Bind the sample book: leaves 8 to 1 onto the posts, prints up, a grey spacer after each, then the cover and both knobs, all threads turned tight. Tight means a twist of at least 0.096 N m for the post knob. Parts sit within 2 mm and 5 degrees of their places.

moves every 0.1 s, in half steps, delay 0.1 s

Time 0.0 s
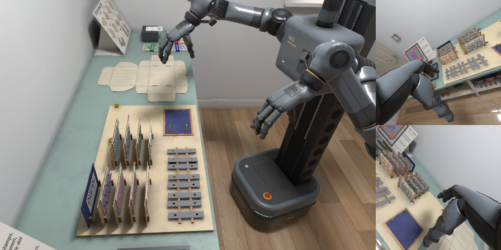C541 R492626488500600500406500465096t517487622i529606624m506607625r482607621e537608578 L563626392500600500594500535096t517513622i529394623m506393625r482393621e650641389

hold
R500494500 L500494500
R500482500e500482500 L500482500e500482500
R500466500e500464500 L500464500e500466500
R502452500e500456500 L502452500e498454500
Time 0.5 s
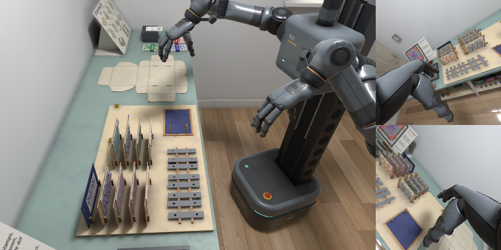C541 R492621488500600500406500465096t517487622i529606624m506607625r482607621e537604578 L563621391500600500594500535096t517513622i529394623m506393625r482393621e650637389

R502448502e500454498 L502448500e498452498
R500454500e500458500 L500454500e498456498
R500462500e500462500 L500462500e500462500
R500464500e500462500 L500464500e500464500
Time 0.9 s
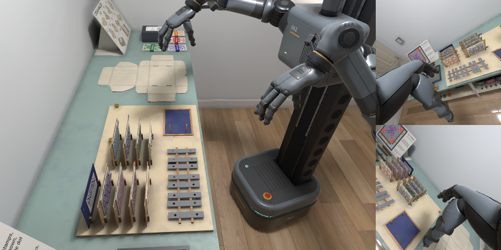C541 R492612488500600500406500465096t517487622i529606624m506607625r482607621e537594578 L563612391500600500594500535096t517513622i529394623m506393625r482393621e649627388

R500468500e500466502 L500468500e502466502
R500478500e500472502 L500480502e506474503
hold
L500500500
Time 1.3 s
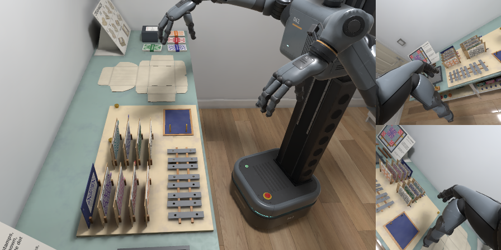C541 R493607488500600500406500465096t517487622i529606624m506607625r482607621e537588578 L563607392500600499594500535096t517513622i529394623m506393625r482393621e650622389

hold
hold
hold
B500500503
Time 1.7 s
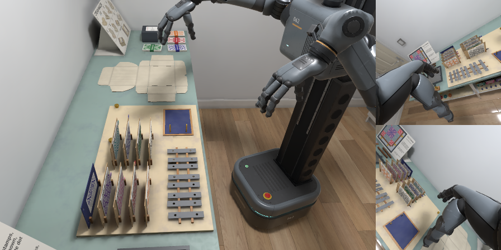C541 R492607488500600500406500465096t517487622i529606624m506607625r482607621e537589578 L563608392500600500594500535096t517513622i529394623m506393625r482393621e650622389

B499500511
B499500524
R502500498 L503500496 B498500537
L505500495 B497500548
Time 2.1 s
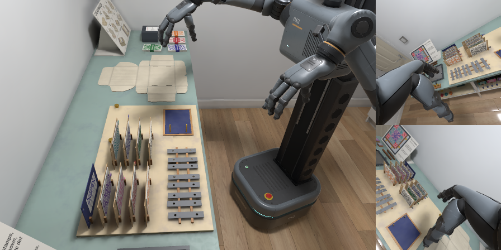C541 R495607479500600500409500459096t517487622i529606623m506607625r482607621e534589572 L571607387500600499591500541096t517513622i529394623m506393625r482393621e658622389

R505498495 B497500556
B497500564
L502500500 B496500570
B496500574
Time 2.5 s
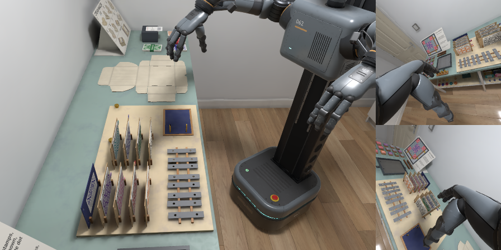C541 R506607451500600500418500443096t517487622i529606624m506607625r482607621e527588550 L599607375500600500582500557096t517513622i529394623m506393625r482393621e684622395

B496500576
B496500577
R500500500 B496500576
R500500500 B496500573
